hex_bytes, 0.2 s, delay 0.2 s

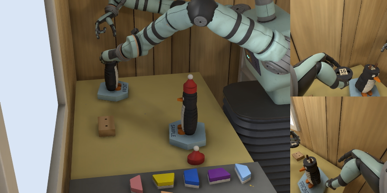R -187 584 1761, 21 77 -60, -95 0 -32, 41, tips 13 2 105, 13 76 106, 6 36 62. L -147 595 1480, -6 67 74, 100 0 8, 26, tips 12 -13 105, 13 -64 105, 5 -38 54. Base. Camera 805, -1 45 89, 100 2 0

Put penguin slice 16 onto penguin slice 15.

8008008008008008007DD80080080080080080080080080098678A9358437F27B6DF8800800800800800800800800800800800800
